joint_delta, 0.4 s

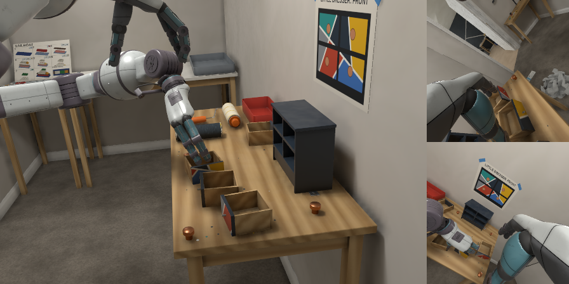R joints 151 20 -77 100 80 -101 78, 687 98 414, 0 0 -100, 100 0 0, 119, tips 21 -14 152, 30 130 154, 6 130 155. L joints 110 59 -63 104 101 -62 -54, 775 208 145, 38 -6 -92, -3 100 -7, 119, tips 21 14 152, 30 -130 154, 6 -130 154. Torso joints 275. Base. Camera 749 -716 536, 7 92 -38, 99 -10 -7

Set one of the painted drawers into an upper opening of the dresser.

L539492451497501509479500 B500500500
